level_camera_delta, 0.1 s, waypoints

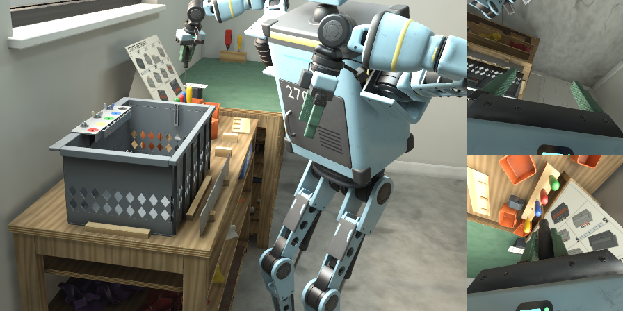R -178 368 2055, -21 94 28, -81 0 -58, 25. L 181 320 1058, -20 98 1, -3 0 -100, 110. Base. Camera 703, 2 36 93, 100 -5 0

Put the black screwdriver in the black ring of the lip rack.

R501495463499492500487 L500500500500499500500 B500500500
